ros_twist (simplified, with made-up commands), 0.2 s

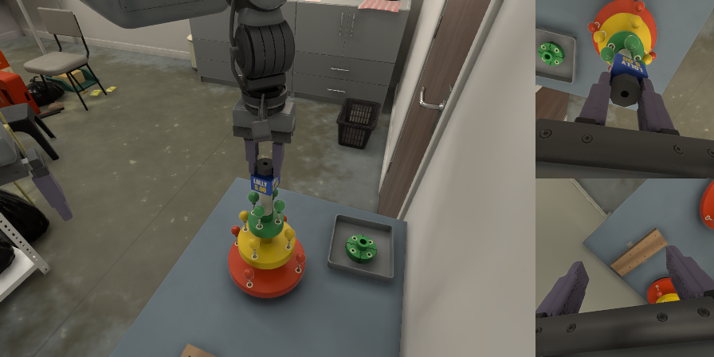R 376 -380 1149, 0 0 -100, 0 100 0, 94. L 407 -24 1084, 0 0 -100, -78 -63 0, 34. Base. Camera 744 -276 1429, -59 45 -67, 61 79 -1

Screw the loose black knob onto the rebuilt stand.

right_twist: {linear: {x: 0.000, y: 0.000, z: 0.000}, angular: {x: 0.00, y: 0.00, z: 0.00}}
right_gripper: {position: 0.094}
left_twist: {linear: {x: 0.000, y: 0.000, z: 0.000}, angular: {x: 0.00, y: 0.00, z: -1.93}}
left_gripper: {position: 0.024}
cmd_vel: {linear: {x: 0.000, y: 0.000}, angular: {z: 0.00}}
